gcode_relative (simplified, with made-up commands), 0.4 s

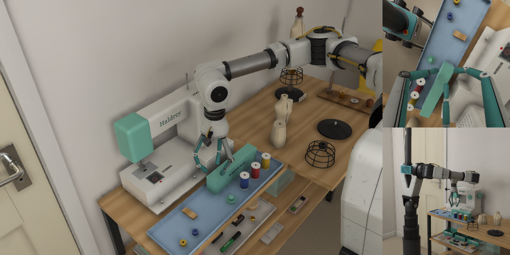R 493 -95 848, 1 1 -100, 100 -8 1, 45, tips 0 -29 200, 25 15 199, -25 15 200. Base. Camera -27 497 1592, 58 -56 -59, -72 -69 -6

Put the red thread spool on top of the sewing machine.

G91 G1 X-40.3 Y-89.7 Z-2.4 A-0.1 B0.1 C-2.4 S45.1
